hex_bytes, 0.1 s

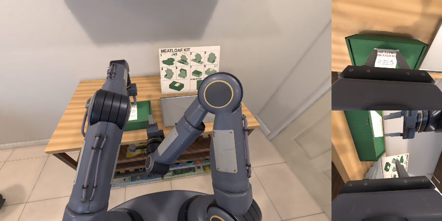R -71 503 391, -19 18 97, -4 -98 17, 50. L -207 525 543, 0 100 3, 99 0 15, 55. Base. Head -8 47. Camera 623, 0 73 68, 100 0 0

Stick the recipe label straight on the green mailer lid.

8068018008008008008BA7C07737328008008007A3800800800800800
